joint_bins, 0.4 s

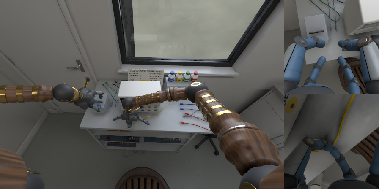R joints 11 68 -114 90 66 -68 -85, 547 96 844, 0 0 -100, -99 13 0, 0, tips 0 -8 166, 146 0 158, 0 7 167, -146 0 157. L joints 75 101 -116 137 46 -49 -156, 581 322 1113, 49 -10 -86, 45 -82 35, 56, tips 0 38 179, 37 0 178, 0 -38 179, -38 0 179. Torso joints 501. Base. Head 0 50. Camera 114 4 1741, 64 0 -77, 0 -100 0

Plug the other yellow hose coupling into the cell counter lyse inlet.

131 131 118 135 126 135 84 0 128 134 122 120 128 135 128 118 120 137 128 134 128 128 128 128 128 128 128 73 128 128 128 128 128 128 128 128 128 128 128 128 128 128 128 128 128 128
